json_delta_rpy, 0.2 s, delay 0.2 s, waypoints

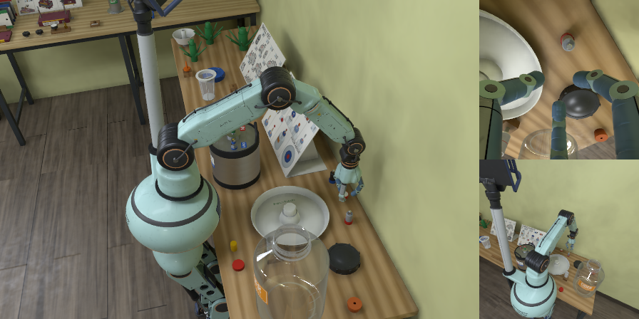R 569 -69 178, 1 0 -100, 33 -94 0, 38, tips 0 -27 147, 23 13 147, -23 13 147. Base. Camera 15 -1169 1460, 11 73 -67, 98 -21 -6

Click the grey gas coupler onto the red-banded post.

{"arm": {"position": {"x": 18.0, "y": 0.1, "z": -39.0}, "rotation": {"roll": 0.1, "pitch": 0.1, "yaw": -0.7}, "grip": 0.26, "thumb": {"thumb_x": 0.0, "thumb_y": 0.3, "thumb_z": 0.3}, "index": {"index_x": 0.1, "index_y": 0.0, "index_z": 0.0}, "middle": {"middle_x": 0.3, "middle_y": -0.2, "middle_z": -0.1}}, "base": {"forward": -0.2, "left": 0.0, "turn_left": 0.0}}
